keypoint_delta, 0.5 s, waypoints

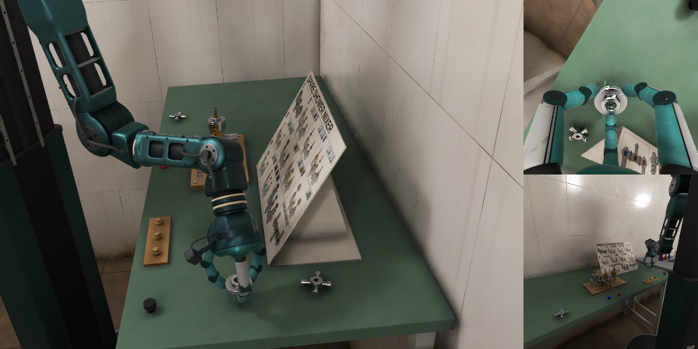R -73 648 720, 0 100 0, -27 0 96, 44, tips 0 -30 152, 27 15 152, -26 15 152. Base. Camera 1544, -2 50 87, 100 5 0

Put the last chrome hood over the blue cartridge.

R471441692517501528484501477t500514495i483491493m517491493 B500500500
